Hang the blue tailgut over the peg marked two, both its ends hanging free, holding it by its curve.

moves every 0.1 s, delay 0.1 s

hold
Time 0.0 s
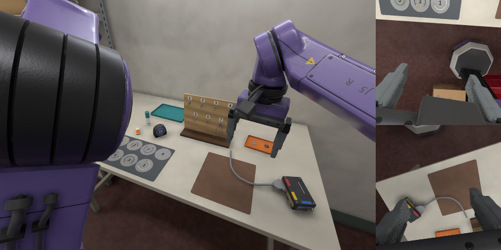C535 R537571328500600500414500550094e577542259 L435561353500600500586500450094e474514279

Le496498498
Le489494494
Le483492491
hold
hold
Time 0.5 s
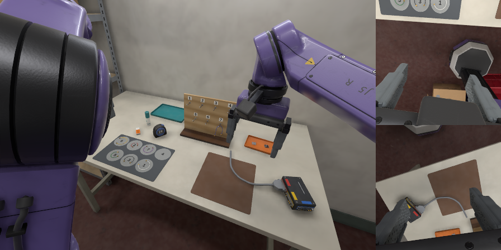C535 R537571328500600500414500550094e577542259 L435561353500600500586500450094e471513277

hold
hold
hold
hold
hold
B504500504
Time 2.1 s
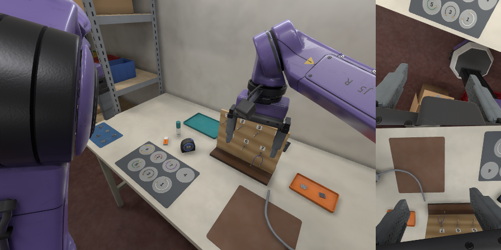C535 R536571328500600500414500550094e575542254 L435561353500600500586500450094e469512274

B565504565
B559504560
B552503552
L499499498 B544502542
B534502532
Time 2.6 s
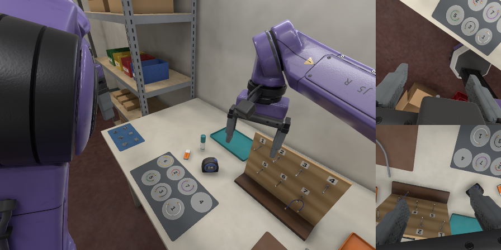C535 R536571328500600500414500550094e576542255 L434561352500600500586500450094e469512274

L501498498 B523501523
R500499497 B511501510
R500498496 L500498497
hold
L501499498
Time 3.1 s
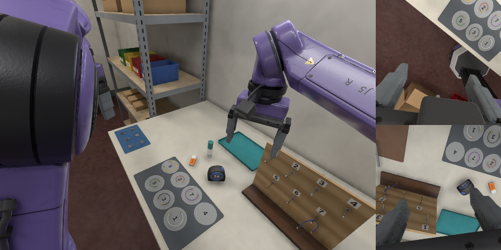C535 R537571328500600500414500550094e576542259 L435561353500600500587500450094e469512276

hold
hold
hold
hold
R503504497503504500490 B500500500
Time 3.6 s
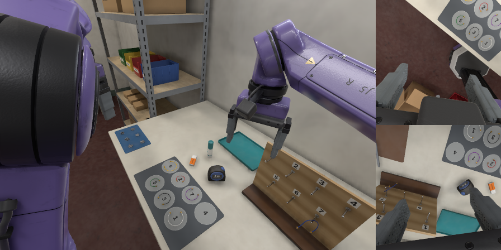C535 R537571328500600500414500550094e577542259 L435561353500600500586500450094e469512276

R507509495506509500480
R512517493511515500500
R517522490515521500490
R521527486519527500500
R524531483522531500490
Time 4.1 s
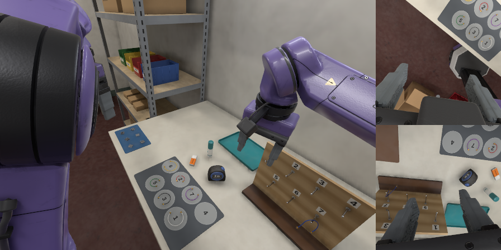C535 R541577326502599513425492565064e587546256 L435561353500600500586500450094e469512276

R526534482523534500500
R528535481524535500490e541531475
R528535480524535500500
R529535480524535500489
R529534479524535500500
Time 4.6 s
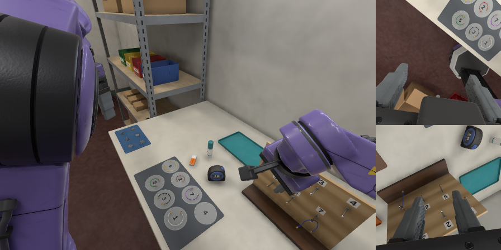C535 R553591318517589543464465586033e607559246 L435561353500600500586500450094e469512276

R529534479524535500490
R530534478524535500500
R530534478524535500490e507509492
R532534479525536500500e502507498
R532534480524535499500e500504503
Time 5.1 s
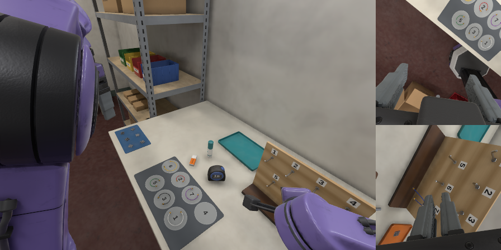C535 R565606309543570557507435575013e615565238 L435561353500600500586500450094e469512276

R531531484522532499500
R528527489519528499500
R524521494515523499500
R520516498512519500500
R515510501508513500500
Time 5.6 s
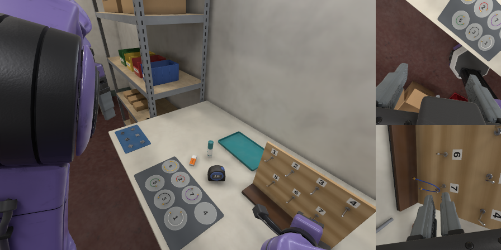C535 R577617304566554552532417546013e614567240 L435561353500600500586500450094e469512276

R510507502506509500500
hold
hold
hold
hold
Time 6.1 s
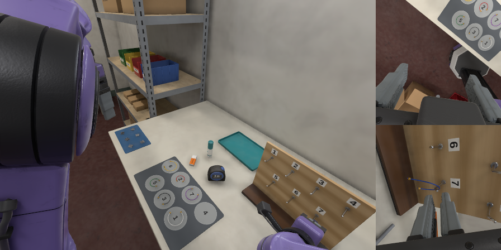C535 R581620304572550548537414534013e613567242 L435561353500600500586500450094e469512276

R506501499
R512503498
R518507499
R521509502
R521511507
R519512510
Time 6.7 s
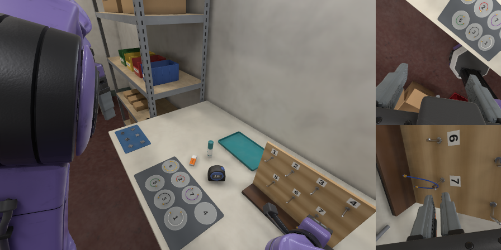C535 R586622304572550548537414534013e615569238 L435561353500600500586500450094e469512276

R515511511
R511509509
R508506506
R505503504
R503502502
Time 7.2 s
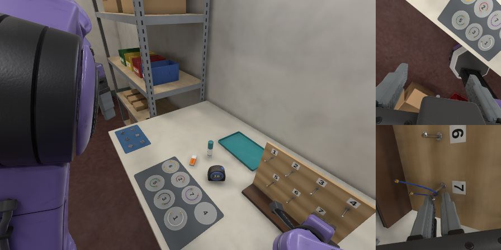C535 R592626308573550547537414535013e618573235 L435561353500600500586500450094e469512276

hold
hold
hold
R500499500500500500493
hold
hold
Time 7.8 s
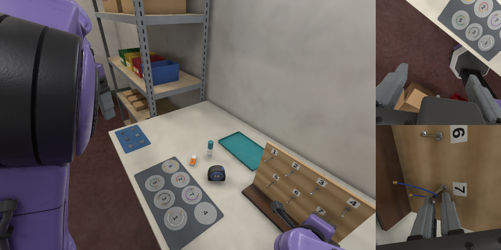C535 R593627308572550548537414535004e618574235 L435561353500600500586500450094e469512276

hold
hold
hold
hold
hold
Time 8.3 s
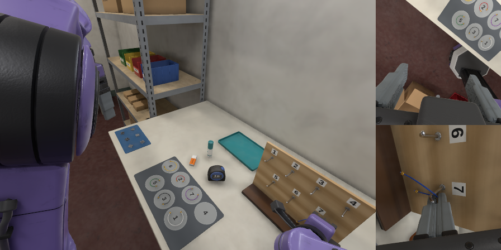C535 R593627308572550548537414534003e618574235 L435561353500600500586500450094e469512276

R498497498
R497493495
R493490492
R490490489500500500495e498493501
R486492488e497493504
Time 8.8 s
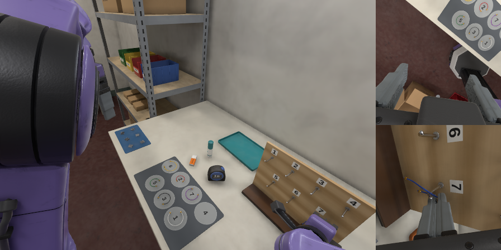C535 R592625307572550548537414535002e618572235 L435561353500600500586500450094e469512276

R484495488499500500500e494494508
R482496490496501503500
R481495492492502507500
R477493494488503512500
R474490496485503515500
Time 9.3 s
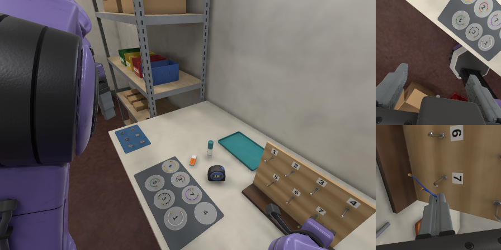C535 R585622303571554545540416537000e616570237 L435561353500600500586500450094e469512276

R473487500484503517500
R474484506484504517500
R478482512483504518500
R481481517483504518500
R483480519483503518500
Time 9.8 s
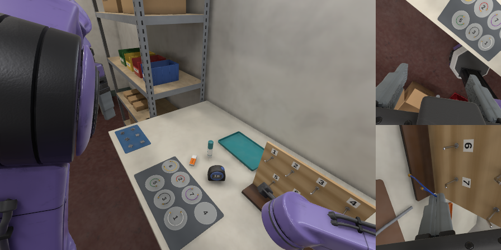C535 R574617303557577526560438551000e613569243 L435561353500600500586500450094e469512276

R484480520484503517500
R485480520484504517500
R485480520484504517500
R487480522484504517500
R490481522485503517500
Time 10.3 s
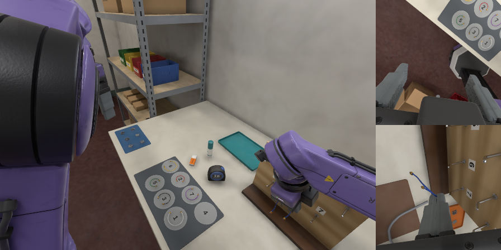C535 R568608312536593502575470559000e606566251 L435561353500600500586500450094e469512276

R497485520488503514500
R503489517491502510500
R506495512
R506497507
hold
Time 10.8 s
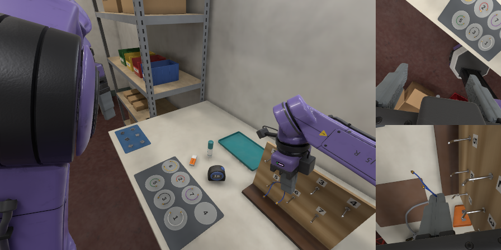C535 R566602320517597484580495559000e598562257 L435561353500600500586500450094e469512276

R502499501
hold
hold
R504500503500500501500
R507499506501500502500
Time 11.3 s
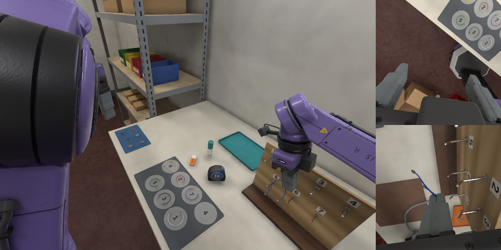C535 R567602321517597484580495559000e597562257 L435561353500600500586500450094e469512276

R512499509501499503500
R514498510502499503500
R516499511
R515500511
R514503510
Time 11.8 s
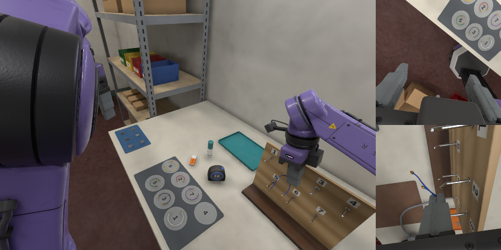C535 R572601324514598486580497560000e598563257 L435561353500600500586500450094e469512276

R513506509
R509508506
R505509503
R502507501
R501505500
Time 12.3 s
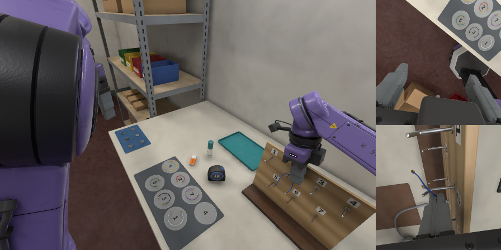C535 R577604328514598486580497560000e597564257 L435561353500600500586500450094e469512276

R500502500
hold
hold
hold
R500500500500500500510
R500500500500500500506
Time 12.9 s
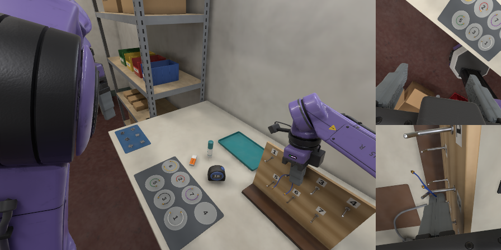C535 R577605328514598486580497560000e597565257 L435561353500600500586500450094e469512276

R500500500500500500511
hold
hold
hold
R500499500
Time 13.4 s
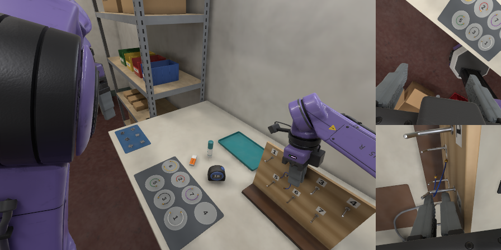C535 R577605328514598486580497560013e597565258 L435561353500600500586500450094e469512276

R499494499
R497488498
R490483496
R481479495500500500517
R465477493
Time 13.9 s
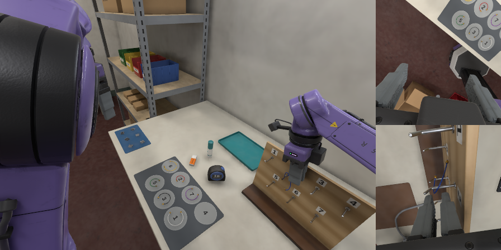C535 R576602327514598486580497560013e597563257 L435561353500600500586500450094e469512276

R450477490500500500540
R440477488500499500530
R438478488e474481509
R447481490
R459486492
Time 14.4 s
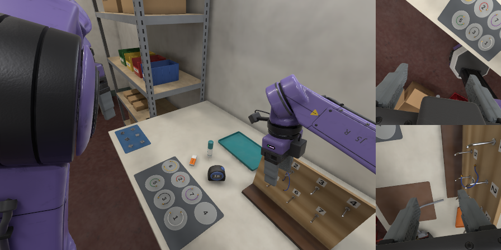C535 R556592323514598486580497560060e590556260 L435561353500600500586500450094e469512276

R476492495
R489496498
hold
hold
hold
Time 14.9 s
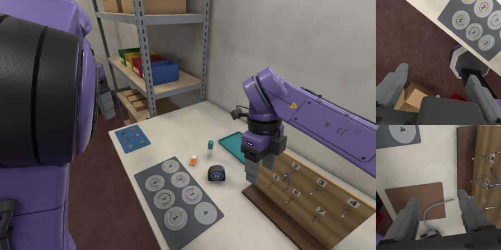C535 R545588321514598486580497561060e584553262 L435561353500600500586500450094e470512276

R507501500503504502480
R515502500506508503462
R525504500509513504500
R532505500512516505491
R535506501513517506500
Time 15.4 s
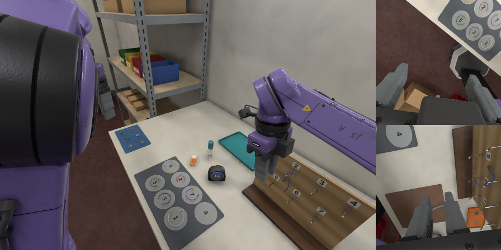C535 R549589321511599491584496554022e590556260 L435561353500600500586500450094e470512276

R536506501514518506500
R535506501514518506500
R535507501514518506500
R534509502514518506500
R532512503513518506500
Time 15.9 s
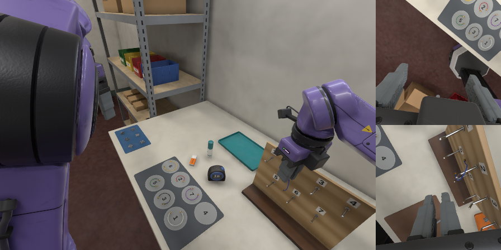C535 R562591322502600508595495532013e606567251 L435561353500600500586500450094e469512276

R524516505512516506500
R516520507510514505500
R507524508507509503500e505528494
R502526509e501524498
R500524508e498517502
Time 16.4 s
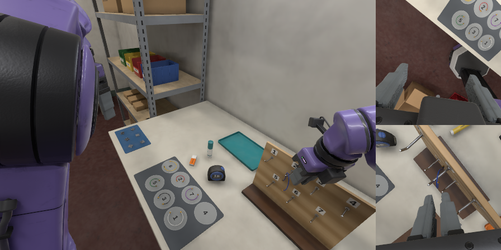C535 R573599324498596527600500507013e613580244 L435561353500600500586500450094e469512276

R499519506e497512503
R500514504
R500509502
hold
hold
